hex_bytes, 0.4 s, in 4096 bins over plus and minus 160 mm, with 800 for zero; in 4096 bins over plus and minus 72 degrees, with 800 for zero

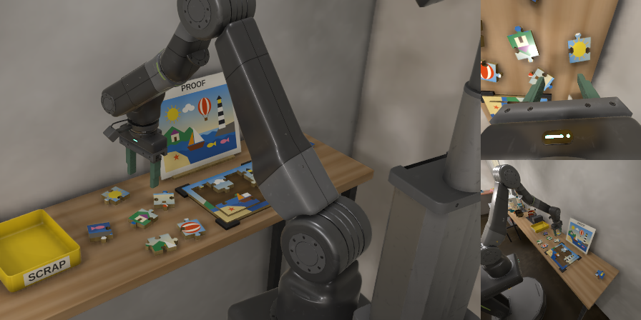R -192 758 1244, -4 100 5, -78 -6 63, 66. Base. Camera 822, 2 49 87, 100 -5 0

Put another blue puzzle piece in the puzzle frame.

9F59FE9278558107AE66E800800800
